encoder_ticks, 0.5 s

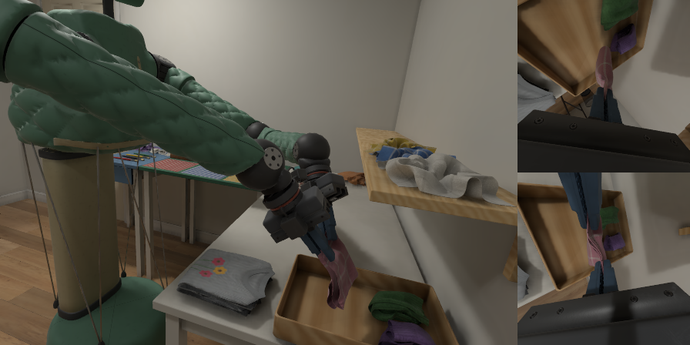R joints 98 55 -121 96 -119 30 -30, 924 -376 950, 63 18 -76, 77 -4 63, 3. L joints 64 4 -70 71 -122 54 114, 924 -298 952, 35 -58 -74, 68 -39 63, 3. Torso joints 749. Base. Camera 931 -849 1213, -29 92 -25, 94 32 8
3166,2672,666,3139,690,2391,1710,3,2780,2092,1248,2851,658,2658,3348,3,749,0,0,2048

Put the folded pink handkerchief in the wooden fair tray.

3142,2634,675,3068,711,2366,1683,2,2787,2060,1256,2755,689,2625,3271,0,749,0,0,2048
